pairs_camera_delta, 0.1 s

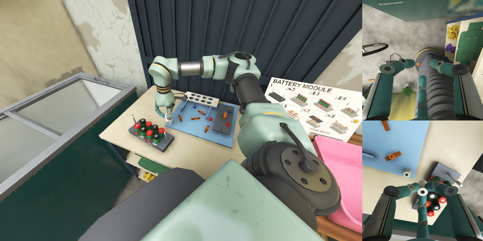R -72 -26 622, 0 68 73, -58 60 -56, 14, tips 0 -15 145, 13 6 145, -14 8 145. L -485 213 247, 0 69 73, -5 -73 69, 39, tips 0 28 147, 24 -14 147, -24 -14 147. Base. Head -37 47. Camera 1391, 0 -68 -73

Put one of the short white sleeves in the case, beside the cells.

R: position x=-68 y=-25 z=-16 rotation rx=+0.5 ry=+6.3 rz=+7.1 grip=-3 thumb thumb_x=+0 thumb_y=+22 thumb_z=-13 index index_x=-28 index_y=-14 index_z=-20 middle middle_x=+29 middle_y=-17 middle_z=-22 | L: position x=+0 y=+0 z=+0 grip=-1 thumb thumb_x=+0 thumb_y=+0 thumb_z=+0 index index_x=+0 index_y=+0 index_z=+0 middle middle_x=+0 middle_y=+0 middle_z=+0 | base forward=+0 left=+0 turn_left=+0.0 | head pan=+0.1 tilt=-0.1
